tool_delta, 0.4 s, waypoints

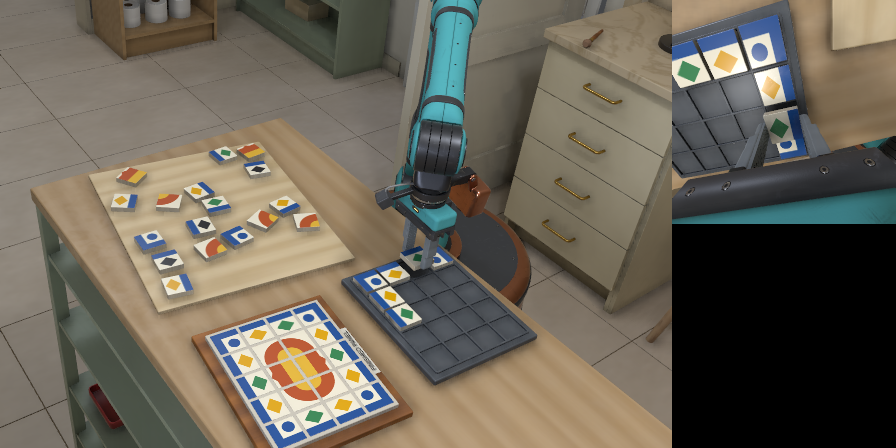R 230 912 1148, 0 100 0, -53 0 85, 44. Camera 1824, 5 60 80, 100 -9 0

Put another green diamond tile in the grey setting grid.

R501501515500500499491
